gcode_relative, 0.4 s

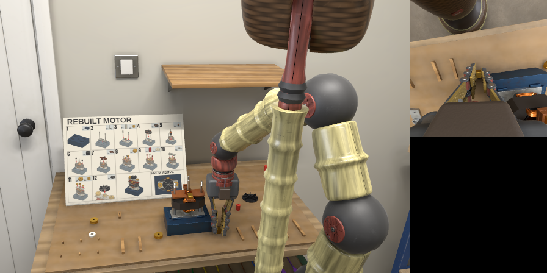R 442 26 36, 0 0 -100, 31 95 0, 13. Base. Camera -439 520 766, 83 -40 -39, -42 -91 5

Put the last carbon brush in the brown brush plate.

G91 G1 X0.5 Y0.8 Z44.9 A-0.1 B0.1 C-16.2 S7.9
